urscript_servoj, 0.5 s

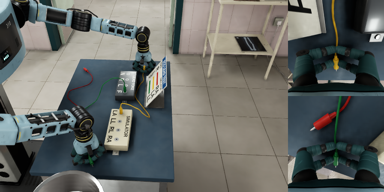R joints 86 58 -111 100 84 -65 12, 455 -277 -9, -1 2 -100, 85 53 0, 0, tips 19 -6 108, 19 8 108, -19 11 107, -19 -11 107. L joints 68 22 -65 30 68 -79 3, 625 304 -9, 3 -3 -100, -100 4 -3, 0, tips 19 5 108, 19 -6 109, -19 -11 107, -19 11 107. Torso joints 633. Base. Camera 700 -860 806, -5 76 -64, 100 6 0
servoj([1.5007, 1.0067, -1.9453, 1.7451, 1.4735, -1.1420, 0.2075]) # right
rq_move(255) # right
set_thumb([0.019, -0.006, 0.108]) # right
set_index([0.019, 0.008, 0.108]) # right
set_middle([-0.019, 0.011, 0.107]) # right
set_ring([-0.019, -0.011, 0.107]) # right
servoj([1.1887, 0.3855, -1.1334, 0.5287, 1.1788, -1.3757, 0.0524]) # left
rq_move(255) # left
set_thumb([0.019, 0.005, 0.108]) # left
set_index([0.019, -0.006, 0.109]) # left
set_middle([-0.019, -0.011, 0.107]) # left
set_ring([-0.019, 0.011, 0.107]) # left
set_torso([0.633])
set_base([0.000, 0.000, 0.0000])

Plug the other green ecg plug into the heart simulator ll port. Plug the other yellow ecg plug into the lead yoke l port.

servoj([1.5374, 1.0262, -1.8753, 1.7380, 1.6097, -1.2106, 0.2460]) # right
set_thumb([0.019, 0.004, 0.099]) # right
set_index([0.019, -0.008, 0.094]) # right
set_middle([-0.019, -0.004, 0.095]) # right
set_ring([-0.019, 0.003, 0.095]) # right
servoj([1.1833, 0.4851, -1.0749, 0.7199, 1.2218, -1.4580, 0.1841]) # left
set_thumb([0.019, -0.005, 0.100]) # left
set_index([0.019, 0.010, 0.094]) # left
set_middle([-0.019, 0.004, 0.095]) # left
set_ring([-0.019, -0.003, 0.096]) # left
set_base([0.000, 0.000, 0.0002])
